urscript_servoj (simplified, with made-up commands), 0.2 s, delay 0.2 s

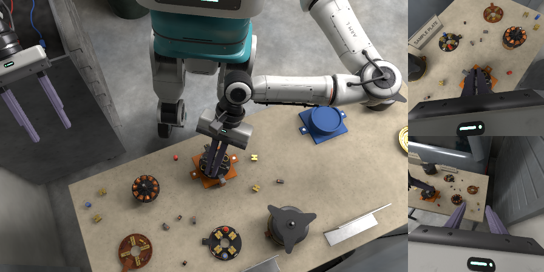R joints -13 93 28 125 -81 52 3, 478 -280 1113, 61 42 -67, 56 -83 0, 60. L joints 78 37 -92 124 -134 78 75, 471 78 916, 51 -15 -85, -27 -96 0, 7. Torso joints 381. Base. Camera 727 73 1788, -37 -3 -93, -11 99 1
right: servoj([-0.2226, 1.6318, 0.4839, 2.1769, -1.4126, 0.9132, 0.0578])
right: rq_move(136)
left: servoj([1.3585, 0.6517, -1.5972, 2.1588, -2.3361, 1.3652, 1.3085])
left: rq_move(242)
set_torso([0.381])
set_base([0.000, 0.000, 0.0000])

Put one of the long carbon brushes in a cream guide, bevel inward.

right: rq_move(137)
left: servoj([1.3573, 0.6514, -1.5983, 2.1575, -2.3365, 1.3642, 1.3083])
left: rq_move(222)
set_base([0.000, 0.000, -0.0001])
